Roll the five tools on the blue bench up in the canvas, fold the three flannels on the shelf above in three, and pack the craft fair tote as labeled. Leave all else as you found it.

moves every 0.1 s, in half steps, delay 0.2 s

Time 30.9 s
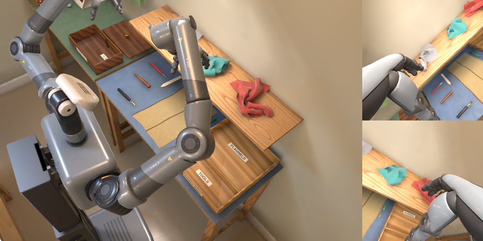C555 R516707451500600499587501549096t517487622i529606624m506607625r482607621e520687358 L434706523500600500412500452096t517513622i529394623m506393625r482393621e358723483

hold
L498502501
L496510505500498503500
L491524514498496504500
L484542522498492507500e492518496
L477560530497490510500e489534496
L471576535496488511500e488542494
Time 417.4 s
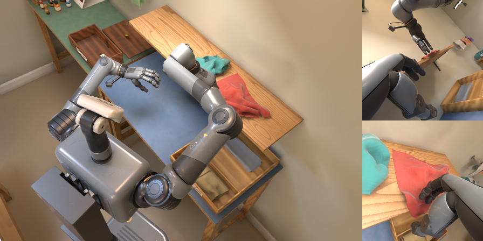C555 R538759468497600502598503479051t516513623i527581625m506581625r484581621e544700387 L478788496573564478438577518069t517497623i527411625m506410625r484410621e382797443

R502512503500506500500
R503514500
R502514499502502499500
R500514500500502497500
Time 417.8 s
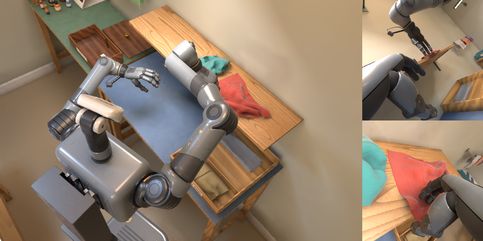C555 R539760470497600502595503469051t516513623i527581625m506581625r484581621e541700390 L478788497573564478438577518069t517497623i527411625m506410625r484410621e382797443

R497510500499500496500
R494508499497500492500
R490508497496500488500e478490511
R490510497494500485500e470484513
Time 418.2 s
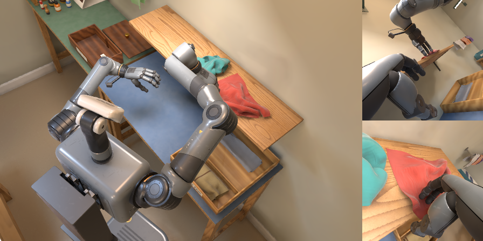C555 R540762470499600502595502468051t516513623i527581625m506581624r484581621e541701391 L478788496573564478438577518069t517497623i527411625m506410625r484410621e382797443

R489510496495500484500e468484514
R489510496494500482500m500500501e464486515
R489512496493500480500e456486518
R491512494491500479500e450486523
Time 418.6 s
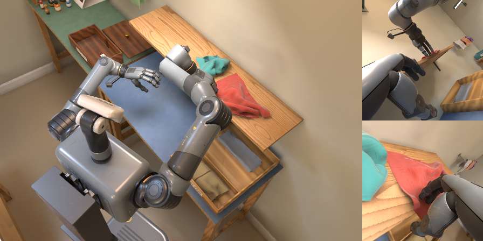C555 R538764469512599498594488468051t516513623i527581625m506581624r484581621e533698394 L478788496573564478438577518069t517497623i527411625m506410625r484410621e382797443

R492514496493502478500e446486521
R492514496493502478500e444492522
R492514496493500478500m500499500e445496520
R492512496492500476500e453504518
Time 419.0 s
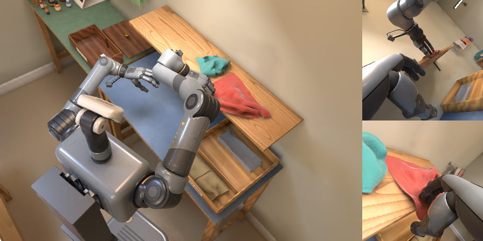C555 R537765469526596493591473468052t516513623i527581625m506582625r484581621e525695397 L478788497573564478438577518069t517497623i527411625m506410625r484410621e382797443

R494512495491500479500m500498500
R496508498495500486500
hold
hold
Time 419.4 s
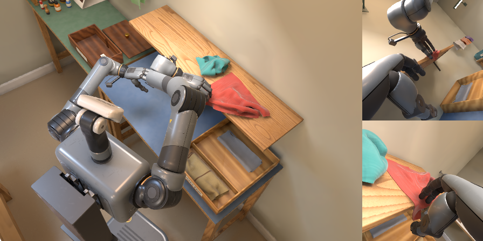C555 R536767468542590487585456470052t516513623i527581625m506582625r484581621e515696402 L478788497573564478438577518069t517497623i527411625m506410625r484410621e382797443

Ri500499500
hold
Rm500499499
R502498499502500506500i500499499
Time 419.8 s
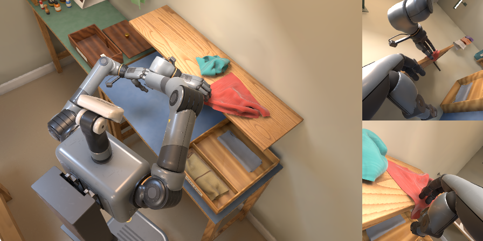C555 R536767468544589487584454471052t516513623i527582625m506581625r484581621e514697402 L478788496573564478438577518069t517497623i527411625m506410625r484410621e382797443

R503494500506500518500
R506490501510500530500
R507488500511500534500i500499500m500501500
R508488501511500534500
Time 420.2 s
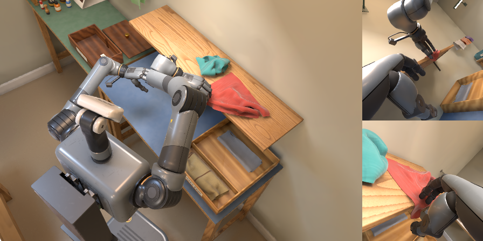C555 R536767468536593489588462470051t516513623i527581624m506580624r484581621e516695401 L478788497573564478438577518069t517497623i527411625m506410625r484410621e382797443

R510490503511498532500m500501501
R511492504510498530500i500499501
R512492506509500528500e533492475
R516494508508500524500e527496479
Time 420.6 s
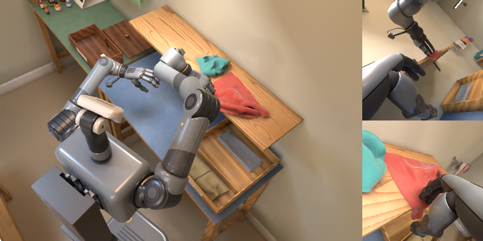C555 R536764468513599498594487468051t516513623i527580624m506580624r484581621e526692394 L478788496573564478438577518069t517497623i527411625m506410625r484410621e382797443

R520498513505498514500e517502490
R518502514502500506500i500501500m500502501
R518502514500500503500
R518504514m500503501
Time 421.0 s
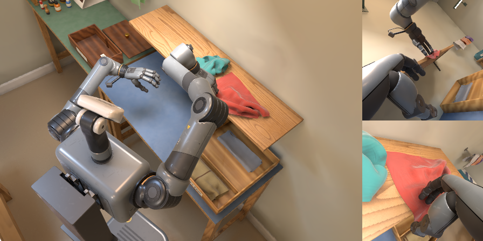C555 R539763470499600502595502468050t516513623i527580625m506580624r484581621e531691390 L478788496573564478438577518069t517497623i527411625m506410625r484410621e382797443

R519504515
R521504514
R521504514501500502500
R517504512
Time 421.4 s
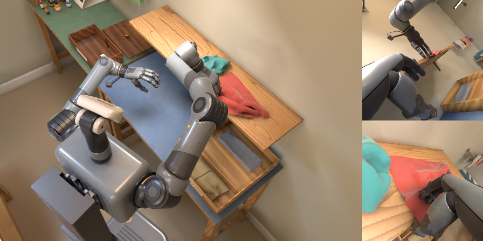C555 R542763473498600502595503468051t516513623i527581625m506581625r484581621e532693392 L478788496573564478438577518069t517497623i527411625m506410625r484410621e382797443

hold
Rm500503500
hold
hold
